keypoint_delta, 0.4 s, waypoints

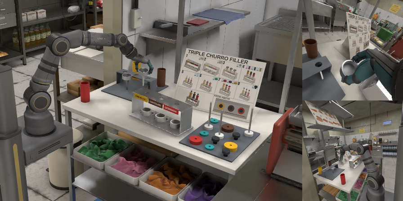R -12 722 1973, 8 93 36, 97 0 -22, 48, tips 13 8 105, 18 68 106, 3 69 105. Base. Camera 890, 1 41 91, 100 -3 0

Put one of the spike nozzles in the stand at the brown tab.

R560437334512502491483502498t501516498i499490499m501493499 B500500500
